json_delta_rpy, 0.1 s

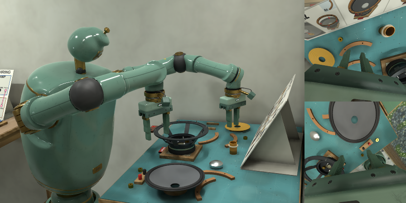R 453 -7 166, 0 0 -100, -39 -92 0, 68. L 589 393 85, -1 -1 -100, -42 -91 1, 30. Base. Camera 1062 -1049 616, -49 83 -27, 87 49 -7

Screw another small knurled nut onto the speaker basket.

{"left": {"position": {"x": 11.1, "y": 12.9, "z": -10.3}, "rotation": {"roll": -0.4, "pitch": -0.1, "yaw": 8.8}}}
